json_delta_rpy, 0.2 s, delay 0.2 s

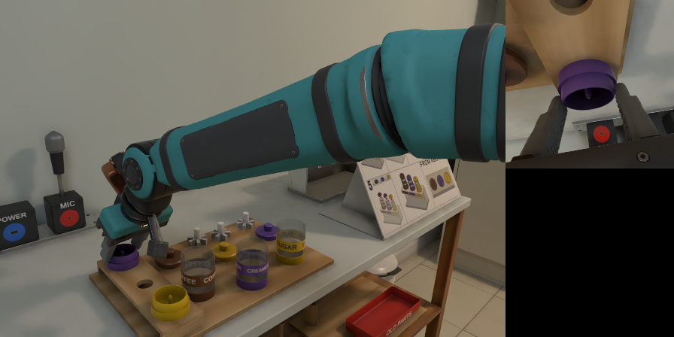R 658 -86 887, 57 -8 -82, 14 99 0, 50. Camera 114 316 1249, 52 -79 -31, -83 -56 2

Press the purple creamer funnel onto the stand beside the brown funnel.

{"arm": {"position": {"x": 0.0, "y": -6.2, "z": 16.9}, "rotation": {"roll": 0.0, "pitch": 0.1, "yaw": -0.2}, "grip": 0.37}}
